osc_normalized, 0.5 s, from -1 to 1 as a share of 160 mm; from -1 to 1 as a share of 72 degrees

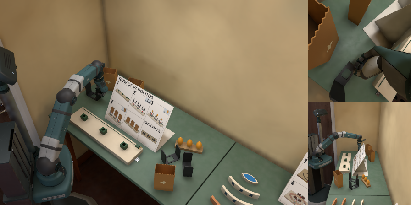R 351 570 75, -41 44 -80, 54 -59 -60, 9, tips 15 35 124, 24 59 125, 6 60 125. Base. Camera 364 -952 1451, 17 69 -70, 98 -21 2

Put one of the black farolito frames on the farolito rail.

[-0.024, -0.062, 0.171, 0.000, 0.000, 0.000, 0.94, 0.000, 0.000, 0.000, 0.001, -0.003, -0.006, 0.000, -0.007, -0.004, 0.000, 0.000, 0.000]
